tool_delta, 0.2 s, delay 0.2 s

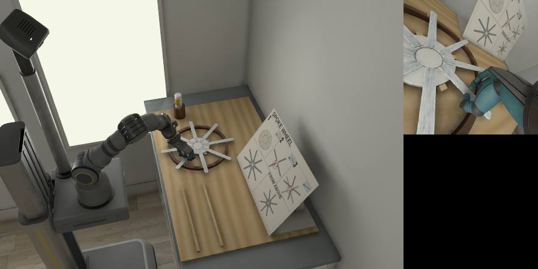R -89 1305 1215, 0 100 0, 86 0 -51, 6, tips 16 25 91, 16 49 91, 5 38 53. Base. Camera 1330, -1 69 73, 100 2 0

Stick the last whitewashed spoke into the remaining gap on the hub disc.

R498498502500500496494t501506498i501495497m500500500 B500500500
